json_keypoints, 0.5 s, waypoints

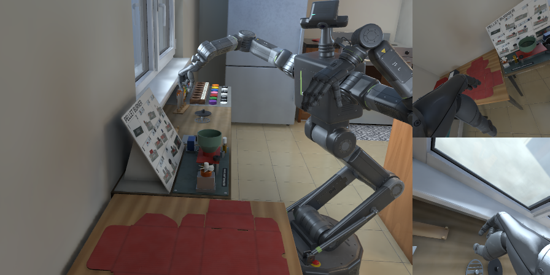R 547 -397 193, 0 0 -100, 76 -65 0, 11, tips 15 28 125, 15 64 125, 6 44 74, -10 40 66, -21 39 60. L 328 428 334, 0 0 -100, -100 0 0, 96, tips 15 12 123, 21 -106 124, 4 -106 125, -13 -107 122, -28 -104 102. Base. Camera 962 1341 630, -27 -89 -36, -96 28 2
{"right": {"points": [546.4, -397.4, 312.8, 535.1, -387.1, 192.8, 558.5, -407.3, 192.8], "thumb": [14.9, 28.1, 124.5], "index": [15.1, 64.3, 125.2], "middle": [6.4, 43.6, 74.2], "ring": [-9.8, 40.4, 66.1], "little": [-21.4, 39.2, 59.6]}, "left": {"points": [327.8, 428.2, 453.6, 269.6, 428.0, 333.7, 385.6, 427.9, 333.5], "thumb": [15.0, 12.0, 123.1], "index": [21.1, -105.6, 124.2], "middle": [4.0, -106.2, 125.3], "ring": [-12.6, -106.9, 121.5], "little": [-28.2, -104.4, 102.2]}, "base": [0.0, 0.0, 0.000]}

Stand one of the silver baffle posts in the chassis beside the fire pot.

{"right": {"points": [536.4, -581.3, 303.1, 529.1, -567.4, 183.2, 543.4, -595.1, 183.1], "thumb": [14.5, 28.1, 124.4], "index": [14.9, 64.9, 125.3], "middle": [6.3, 43.5, 74.2], "ring": [-9.8, 40.4, 66.2], "little": [-21.0, 38.6, 59.1]}, "left": {"points": [327.7, 427.6, 453.9, 269.6, 427.4, 334.0, 385.6, 427.4, 333.9]}, "base": [0.0, 0.1, 0.000]}
